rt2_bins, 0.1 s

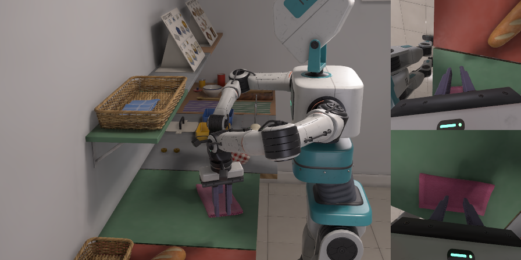R 408 -70 55, 0 0 -100, 32 -95 0, 46. L 362 239 119, 0 -17 -98, 95 32 -6, 26. Base. Camera 223 1676 892, 14 -93 -33, -99 -14 -2

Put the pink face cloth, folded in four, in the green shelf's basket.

0 128 128 118 128 127 127 163 128 128 128 128 128 128 204 128 128 128
